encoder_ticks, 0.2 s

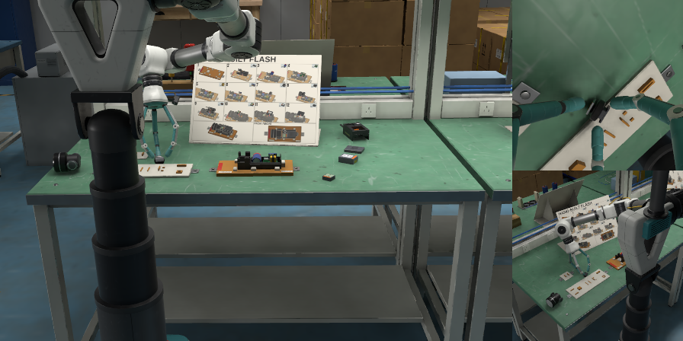R joints 64 13 -89 64 -95 96 33, 420 5 830, -43 -12 -89, -84 -31 45, 36, tips 0 -25 199, 21 12 200, -21 12 200. Torso joints 456. Base. Camera -1201 -416 1398, 93 8 -35, 8 -100 -2
2779,2191,1034,2772,964,3143,2421,36,0,-25,199,21,12,200,-21,12,200,456,0,0,2048

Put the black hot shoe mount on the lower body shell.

2773,2193,1032,2773,960,3135,2421,36,0,-25,199,21,12,200,-21,13,200,456,0,0,2048
